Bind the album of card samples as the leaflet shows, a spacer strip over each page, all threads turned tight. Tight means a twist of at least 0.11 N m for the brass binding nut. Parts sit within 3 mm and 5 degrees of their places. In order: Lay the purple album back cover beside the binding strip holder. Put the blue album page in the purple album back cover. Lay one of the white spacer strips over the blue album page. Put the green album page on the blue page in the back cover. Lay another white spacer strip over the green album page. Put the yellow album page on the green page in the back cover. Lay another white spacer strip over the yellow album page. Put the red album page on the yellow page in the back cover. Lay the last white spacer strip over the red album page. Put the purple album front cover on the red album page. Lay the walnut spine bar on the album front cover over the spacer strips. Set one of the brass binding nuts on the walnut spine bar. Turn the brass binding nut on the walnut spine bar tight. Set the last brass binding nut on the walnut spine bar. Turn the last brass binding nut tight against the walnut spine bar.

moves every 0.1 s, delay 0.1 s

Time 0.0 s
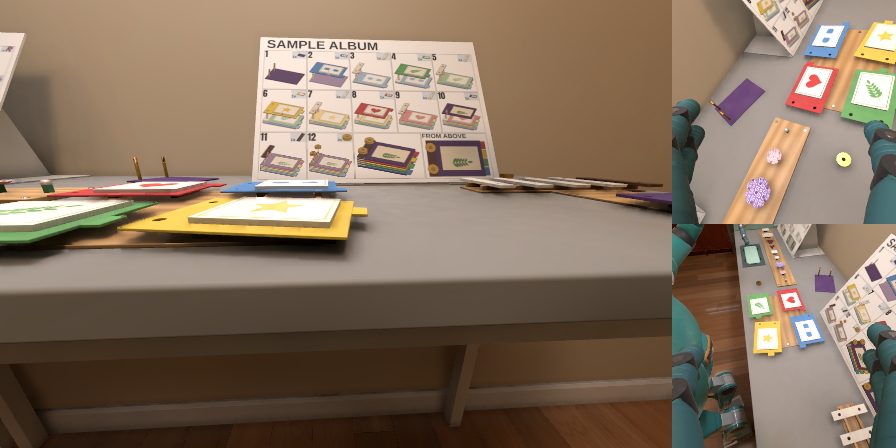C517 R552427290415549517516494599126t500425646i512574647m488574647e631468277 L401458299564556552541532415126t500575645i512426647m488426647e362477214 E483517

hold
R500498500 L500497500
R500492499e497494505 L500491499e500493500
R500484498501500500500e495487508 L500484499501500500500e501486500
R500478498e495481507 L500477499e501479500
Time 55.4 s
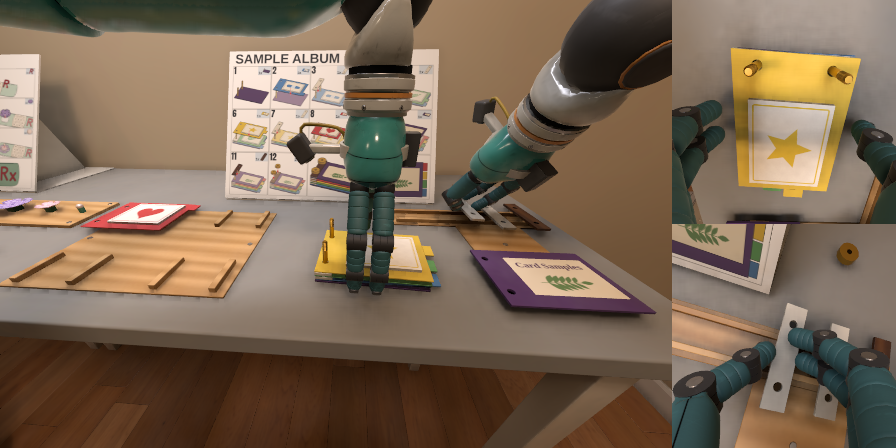C529 R552535336504580560595479522012t500485645i512511646m488516647e615464275 L510540307500600500511500599113t500567645i512437647m488438647e437480288 E497530

R475480489500501500500 L496472502
R471485487 L484477505t500499500
R469491486500501500500e477498518 L470485508
R468496486500501500500e474500519 L459494512
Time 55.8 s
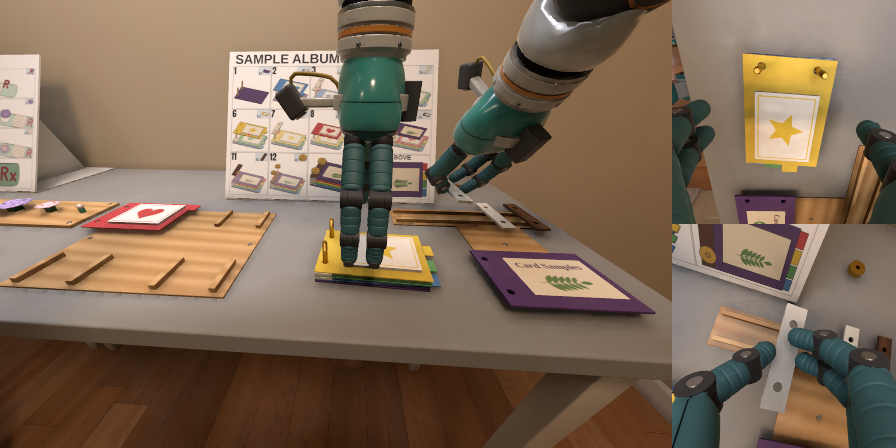C529 R541527331504580560595479522012t500485645i512511646m488516647e607463281 L505530309500600500511500599117t500568645i512434647m488434647e431475288 E497530

R467499485500501500500 L452499515
R466500485500501500500 L450499516
R467500485500501500500 L450500515499499500500
R467501485500501500500 L450500515
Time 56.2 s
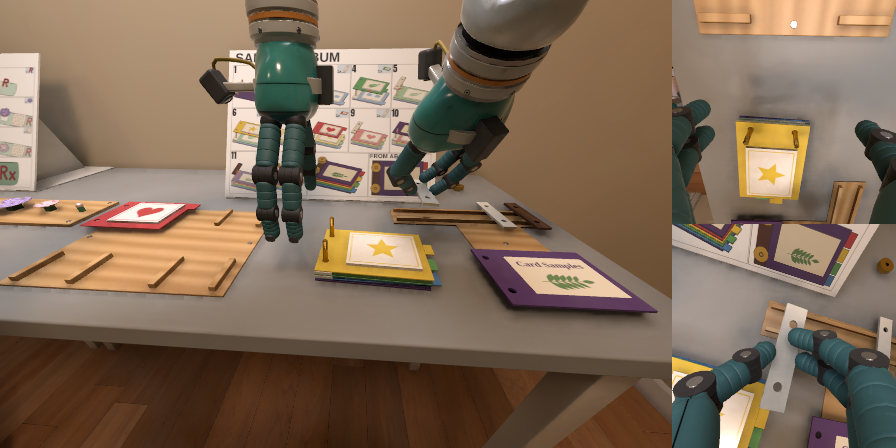C530 R528526325505580560596479520012t500485645i512511646m488516647e598464287 L487528315501600500511500599117t500568645i512434647m488434647e418474285 E497530

R467501485500501500500 L450500515
R467501485500501500500 L450500515500500501500e470493485
R467500485500501500500 L450501515
R466500484500501500500 L450500515
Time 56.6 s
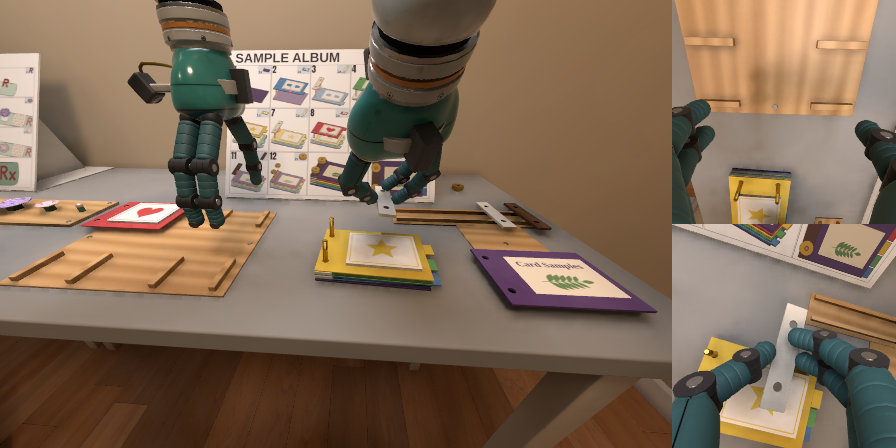C529 R513527319506580560596479519012t500485645i512511646m488516647e582467293 L465528321500600499510501600117t500568645i512434647m488434647e403473279 E497530

R468502485 L450502515500499500500
R473505488 L451503515
R480508491 L452506515
R490509495 L452511515
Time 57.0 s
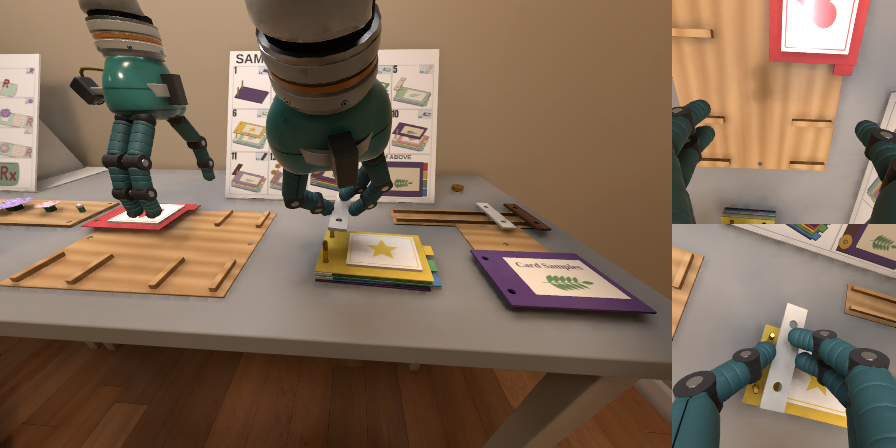C529 R498528312507580560596479518012t500485645i512511646m488516647e565471296 L440530329501600499509501600117t500568645i512434647m488434647e391472271 E497530

R497508498 L454515514
R500505500m500494498 L458518512500499501500
L464517510
R501500501500501500500 L478514507500500500500e498502498
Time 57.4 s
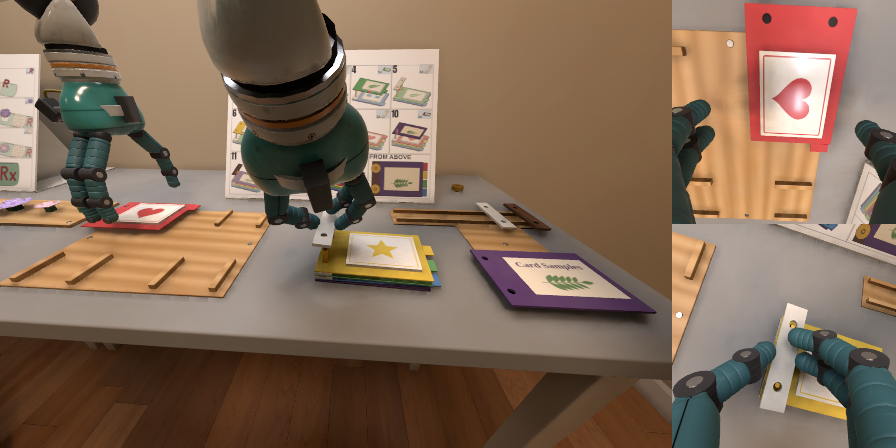C529 R497531311507580560596479518012t500485645i512511646m488516647e564472296 L421536335500600499508501600117t500568645i512434647m488434647e388475268 E497530

L491509503
R500500500 L498504501
hold
hold
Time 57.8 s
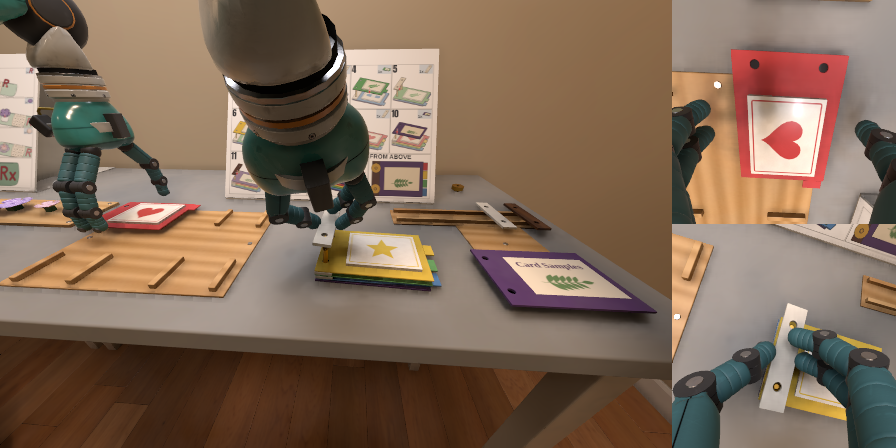C529 R497531311507580560596479517012t500485645i512511646m488516647e563472296 L416539336500600499508501600117t500568645i512434647m488434647e388475268 E497530

R500501500500499500500 L501507500t500495500i500504500m500504500
L501512501t500487500i500512500m500511500
R501503500 L501510501i500512500m500511500
R500505500 L500503501501499500500t500491500i500512500m500511500
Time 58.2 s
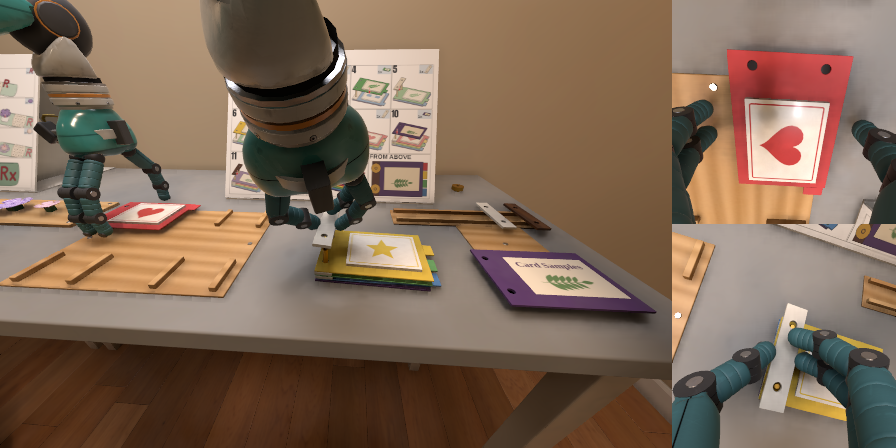C529 R497532311507580560596479518012t500485645i512511646m488516647e564473296 L417543337500600499508501600102t500560645i512441647m488441647e388477268 E497530

R500507500 Lt500495500i500512500m500511500
R500509499 Lt500496500i500511500m500511500
R500510499 Lt500499500i500499500m500504500
R500509500 Lt500502501i500501500m500499500
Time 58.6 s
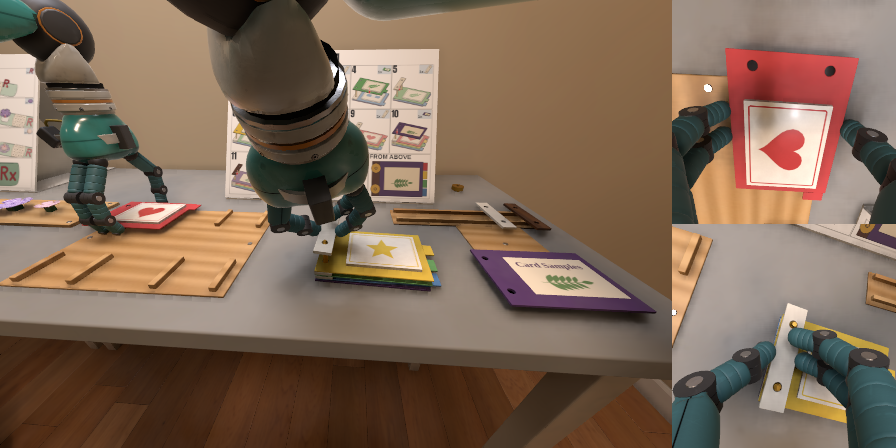C529 R497535311507580560596479518012t500485645i512511646m488516647e563475295 L417543337500600500507500600087t500555645i512452647m488451647e388477268 E497530

Lt500499501m500499500
Li500503500
R500500500 Lt500494500i500507500m500506500
hold
Rm500496499 Lm500506500
